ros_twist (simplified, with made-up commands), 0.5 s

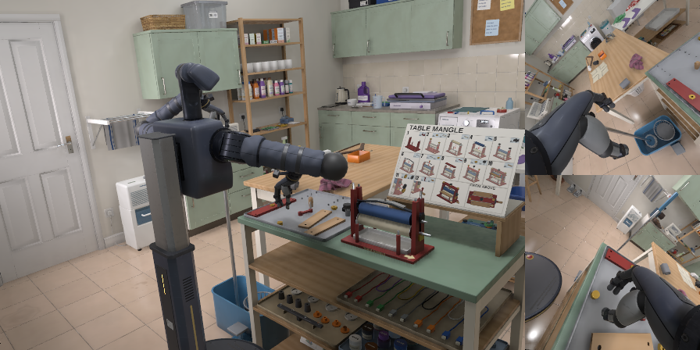R 366 -122 101, 0 -1 -100, 13 99 -1, 34, tips 15 23 125, 24 71 125, 6 71 125, -10 40 66, -22 39 59. L 411 345 388, 0 1 -100, -100 0 0, 75, tips 15 -2 125, 24 -92 125, 6 -92 126, -10 -40 66, -21 -40 59. Base. Camera -815 -1355 701, 63 73 -26, 74 -67 -8

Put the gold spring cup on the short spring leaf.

right_twist: {linear: {x: -0.008, y: 0.045, z: -0.070}, angular: {x: 0.03, y: 0.01, z: 0.25}}
right_gripper: {position: 0.033}
right_thumb: {thumb_x: 0.000, thumb_y: 0.000, thumb_z: 0.000}
right_index: {index_x: 0.000, index_y: 0.000, index_z: 0.000}
right_middle: {middle_x: 0.000, middle_y: 0.000, middle_z: 0.000}
right_ring: {ring_x: 0.000, ring_y: 0.000, ring_z: 0.000}
right_little: {little_x: 0.000, little_y: 0.000, little_z: 0.000}
left_twist: {linear: {x: 0.000, y: 0.000, z: 0.000}, angular: {x: 0.00, y: 0.00, z: 0.00}}
left_gripper: {position: 0.075}
left_thumb: {thumb_x: 0.000, thumb_y: 0.000, thumb_z: 0.000}
left_index: {index_x: 0.000, index_y: 0.000, index_z: 0.000}
left_middle: {middle_x: 0.000, middle_y: 0.000, middle_z: 0.000}
left_ring: {ring_x: 0.000, ring_y: 0.000, ring_z: 0.000}
left_little: {little_x: 0.000, little_y: 0.000, little_z: 0.000}
cmd_vel: {linear: {x: 0.000, y: 0.000}, angular: {z: 0.000}}
